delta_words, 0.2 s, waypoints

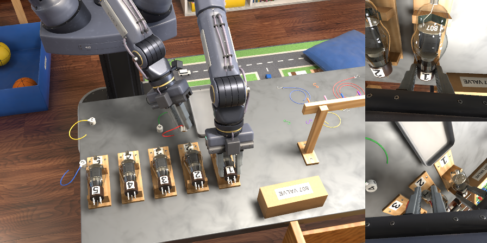R -9 898 744, 40 81 -43, 83 -52 -21, 17. L 108 910 602, 6 94 -33, 99 0 16, 34. Camera 1768, -1 77 64, 100 1 0

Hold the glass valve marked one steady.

R right 27 up 2 away 1 tipnear 10 ccw 3 tipleft 1 close 17 L right 0 close 33
